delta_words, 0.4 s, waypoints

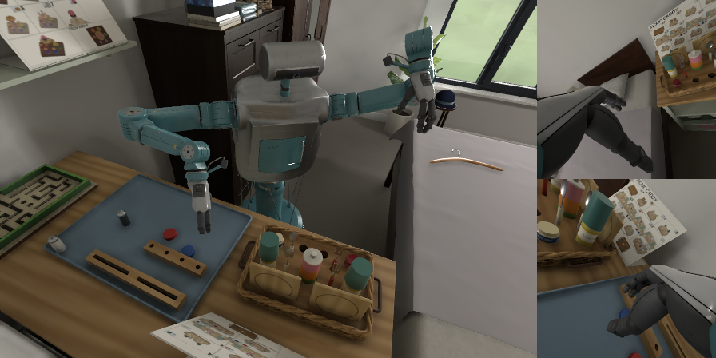R -171 666 548, 0 100 0, 14 0 -99, 59, tips 15 10 125, 21 83 126, 4 84 126. L 458 384 740, 0 100 0, -23 0 97, 96, tips 15 12 123, 21 -106 124, 4 -106 125. Base. Camera 778, 3 66 75, 100 -4 0

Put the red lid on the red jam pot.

R left 97 down 42 away 12 ccw 26 open 1t500500500i500500500m500500500 L right 0 tipaway 0 B500500500
